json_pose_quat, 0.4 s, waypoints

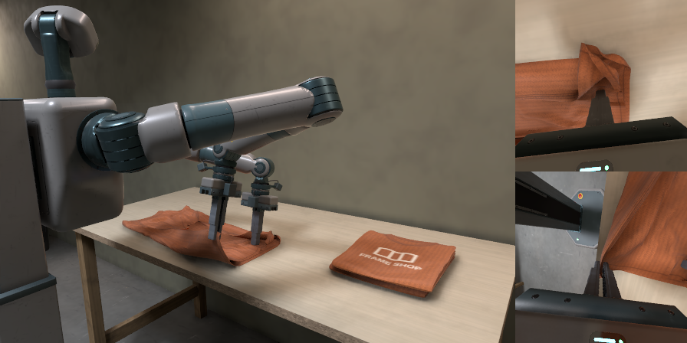R 361 -180 112, -27 0 -96, 96 -1 -27, 8. L 577 -154 16, -20 0 -98, -1 -100 0, 0. Base. Camera -355 -938 503, 76 62 -19, 63 -78 -3
{"right": {"position": [0.361, -0.180, 0.112], "rotation": [0.099, -0.703, -0.697, 0.097], "gripper": 0.008}, "left": {"position": [0.577, -0.154, 0.016], "rotation": [0.000, -0.995, 0.005, 0.102], "gripper": 0.000}, "base": [0.000, 0.000, 0.000]}

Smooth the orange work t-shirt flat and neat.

{"right": {"rotation": [0.094, -0.704, -0.698, 0.093], "gripper": 0.005}, "left": {"position": [0.579, -0.154, 0.021], "rotation": [0.005, -0.995, -0.002, 0.103]}}
